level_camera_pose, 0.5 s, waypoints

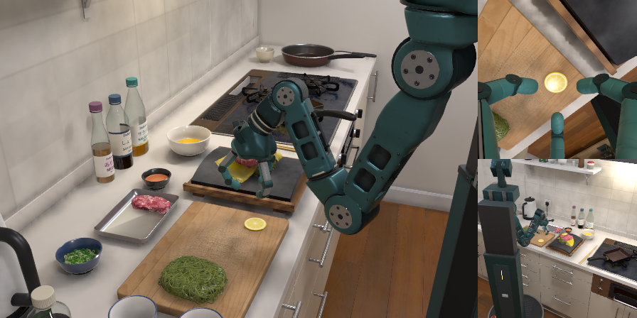R 32 576 985, -1 100 1, 99 1 -11, 55, tips 0 -36 140, 31 18 141, -31 18 141. Base. Camera 681, 0 45 89, 100 0 0
R508644496499600501599501489055t500500500i500500500m500500500 B500500500

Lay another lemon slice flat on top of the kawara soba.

R509647490500600500600500494056t500500501m499501500
